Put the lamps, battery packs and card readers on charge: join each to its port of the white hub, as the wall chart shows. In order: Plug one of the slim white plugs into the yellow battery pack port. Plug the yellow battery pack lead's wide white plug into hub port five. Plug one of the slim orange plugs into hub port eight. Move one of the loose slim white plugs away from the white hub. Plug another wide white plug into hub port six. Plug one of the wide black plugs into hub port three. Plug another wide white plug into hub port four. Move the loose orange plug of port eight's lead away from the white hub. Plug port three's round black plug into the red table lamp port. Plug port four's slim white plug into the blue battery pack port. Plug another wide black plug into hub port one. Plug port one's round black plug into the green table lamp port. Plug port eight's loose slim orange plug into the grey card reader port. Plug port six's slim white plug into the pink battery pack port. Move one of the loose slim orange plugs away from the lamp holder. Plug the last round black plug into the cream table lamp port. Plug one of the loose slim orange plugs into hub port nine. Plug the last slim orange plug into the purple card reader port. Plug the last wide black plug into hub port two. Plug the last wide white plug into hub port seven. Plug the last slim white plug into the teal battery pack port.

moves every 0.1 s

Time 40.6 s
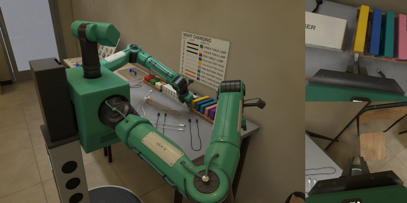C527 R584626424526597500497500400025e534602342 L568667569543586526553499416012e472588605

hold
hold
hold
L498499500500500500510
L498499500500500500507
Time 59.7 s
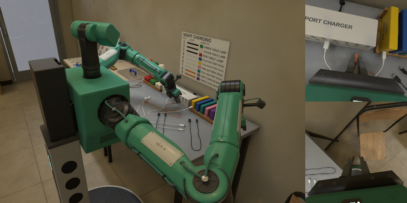C527 R584626424526597500497500400025e534602342 L550667587542587527554500416012e452587618

L507502510
L506501509
L506500507e504499498
L506499505
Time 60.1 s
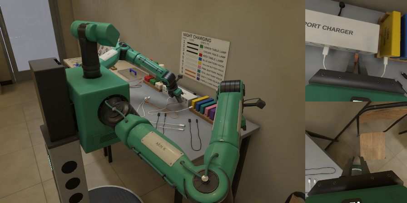C527 R584626424526597500498500400025e534602342 L554667590543587526553499415012e452588618

L507499505
L507499506
L509499507
L508499507
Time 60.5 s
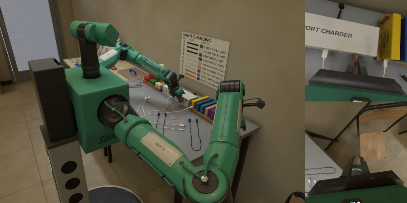C527 R583626424526597500498500400025e534602342 L555667591542587525554499416012e454588617

L506499505
hold
hold
L503499503
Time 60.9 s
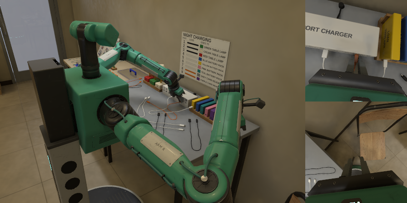C527 R583626424526597500498500400025e534602343 L555667591541588525554499416012e454588617

L500499501
L498499500
L497499499
hold
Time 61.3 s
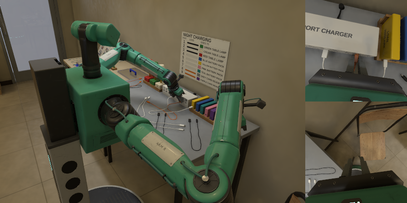C527 R584626424525597500497500400025e534602342 L555667591543586526553499416012e453588617

hold
L498499499500500500510
L498499499500500500507
L498498500
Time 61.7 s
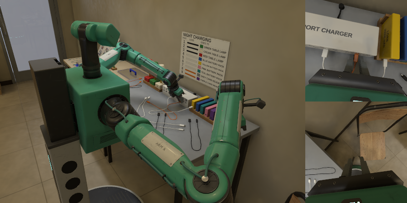C527 R584626424526597500497500400025e534602342 L555667591543586526553499415019e453588617

L498495500
L496491500
L490484500
L483479503500498500500e487487503
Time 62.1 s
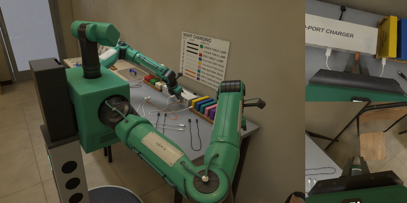C527 R584626424525597500497500400025e534602342 L552663591543586526554499416019e451586618

L472480510500496500500e476487507
L461485517500494500503e465491511
L451492526500491500500e455498514
L445496531500490500500e449500513
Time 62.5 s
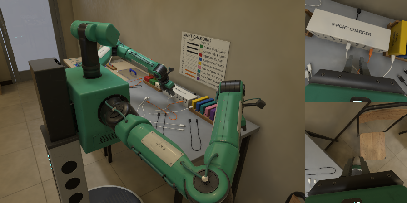C527 R584626424525597500498500400025e534602342 L536657599540586531562499422022e437582623

L442499534500489501500e444503512
L442500535500489501500e443506509
L443501534500489500500e445509505
L445503533500490500503e445511502
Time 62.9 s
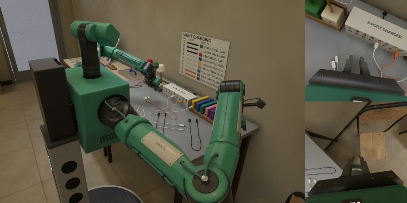C527 R584626424526597500497500400025e534602342 L513658614535586536573499432023e413584627

L454506527500491501500e456510500
L464509521500493501500
L477511514500495501500
L487511507
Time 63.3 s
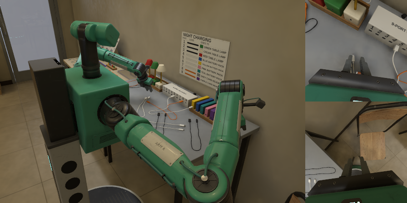C527 R583626424526597500497500400025e534602342 L500662623531587539579499439025e397589628

L495507502501499500500
L498503500
hold
hold
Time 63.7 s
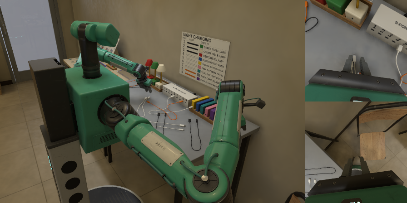C527 R583626424526597500497500400025e534602343 L499663623531587540579500439025e396590628

L499506502494494504500
L499513504488489508496
L501519505485486509500
L500521504485486508500
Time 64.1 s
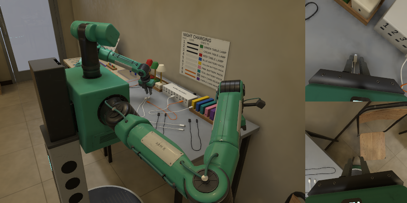C527 R584626424526597500497500400025e534602343 L500669625516594529588500452021e402590628

L499519502490490505500
L499516501e510502501
L499511500
L499505500500500500500
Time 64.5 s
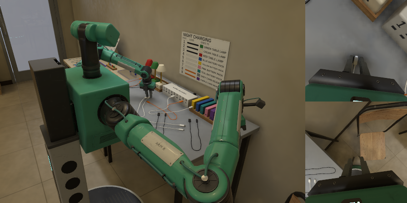C527 R583626424526597500498500400025e534602342 L500675626511596524591500458021e407591628

hold
hold
L499499500
L499497500
